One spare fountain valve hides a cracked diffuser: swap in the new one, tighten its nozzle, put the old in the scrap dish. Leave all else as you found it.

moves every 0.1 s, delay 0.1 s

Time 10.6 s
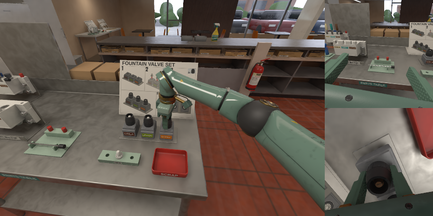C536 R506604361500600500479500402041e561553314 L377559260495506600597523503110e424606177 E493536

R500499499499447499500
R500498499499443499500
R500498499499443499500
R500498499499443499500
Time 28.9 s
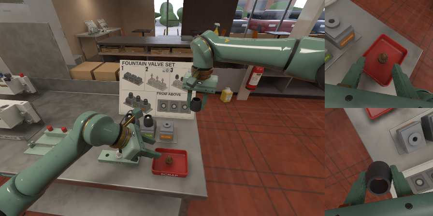C536 R533578357500600500405500531042e586521308 L490599325565570529541500409051e404592268 E493536

L447501505500485500500e469499472
L448503505499486501500e472498472
L451505504499487501500
L455509503500490500503
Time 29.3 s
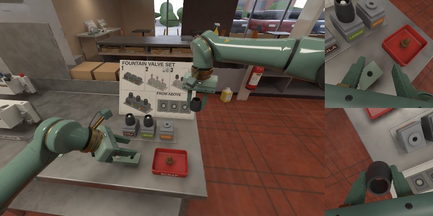C536 R533578357500600500405500531042e586521308 L468600327557571541559500419051e392591256 E493536

L461512502500494500500
L470513501500497500496
L479511501
L489507500
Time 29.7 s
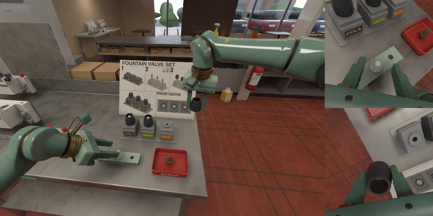C536 R533578357500600500405500531042e586521308 L454605327555570545563500423049e386590246 E493536

hold
hold
hold
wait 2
L505504501
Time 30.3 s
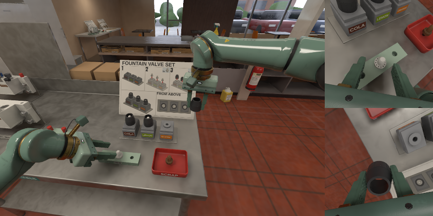C536 R533578357500600500405500531042e586521308 L453605327555571545563500423049e385590246 E493536

L510508502500500500493
L512511503
L511511504500500501491
L509509504
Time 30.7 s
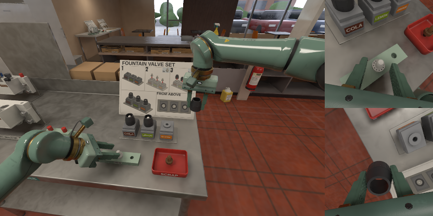C536 R533578357500600500405500531042e586521308 L457609329555571544563500422035e388593247 E493536

L506507504
hold
hold
L500500499
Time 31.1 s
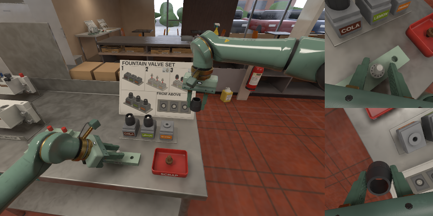C536 R533578357500600500405500531042e586521308 L459612330555571544563500422035e390594248 E493536

L500500499500500500465
hold
hold
hold
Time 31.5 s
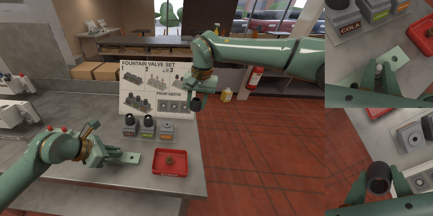C536 R533578357500600500405500531042e586521308 L459612330555571544563500422013e390594248 E493536

L500493500
L500483500
L507476502
L520474507500502500500
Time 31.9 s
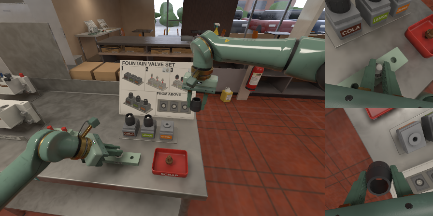C536 R533578357500600500405500531042e586521308 L459607330554571545563500423013e390592251 E493536

L533477512500503500500
L541481516500503500500e529499536
L545485517501503500500
L546486517501503499500
